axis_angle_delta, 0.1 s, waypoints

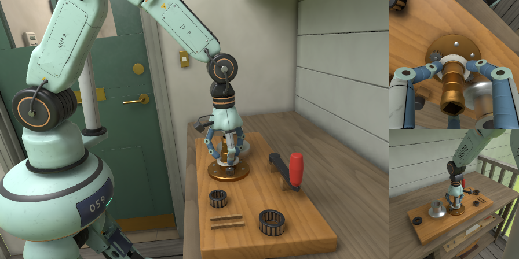R 428 153 89, 0 0 -100, -42 91 0, 47, tips 0 -32 146, 29 15 146, -27 15 146. Camera 587 -465 414, -36 87 -34, 93 34 -11

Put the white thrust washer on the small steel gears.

position: 0.0 0.0 -0.2; rotation: 0.54 -0.83 0.16 0.5; gripper: 6.1; thumb: 0.0 -0.8 0.1; index: 0.6 0.4 0.1; middle: -0.7 0.5 0.1
